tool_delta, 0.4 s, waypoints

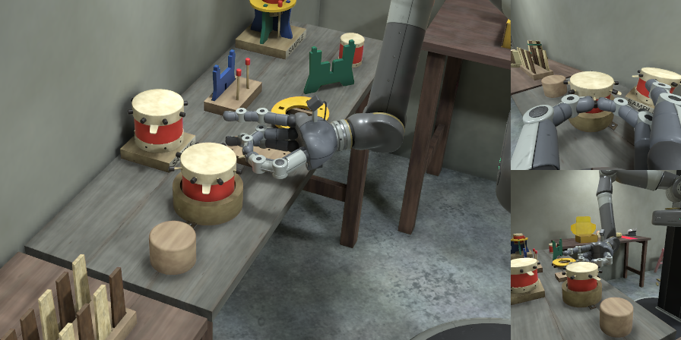R 12 922 1331, -96 9 -26, -26 -1 96, 4, tips 0 -15 158, 30 94 177, 0 12 160, -30 94 176. Camera 1021, 2 58 81, 100 -3 0

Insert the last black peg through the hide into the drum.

R500499515500501501496t500506497i500499500m500490495r500499500
